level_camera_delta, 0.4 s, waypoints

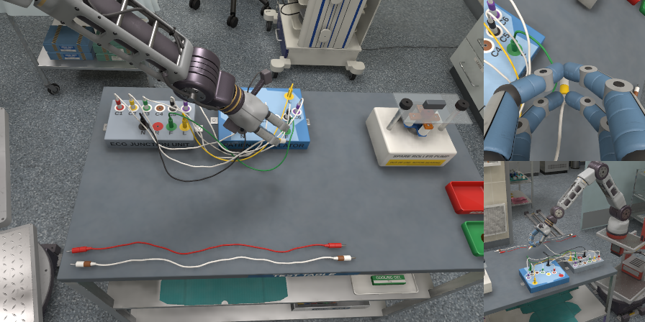R 126 607 481, 69 71 10, 48 -35 -80, 0, tips 18 -6 146, 18 5 146, -18 8 147, -18 -9 147. Base. Camera 767, 6 84 55, 100 -8 0

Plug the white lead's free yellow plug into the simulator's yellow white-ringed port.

R492485548475459513500t500508496i500489495m500485493r500516492
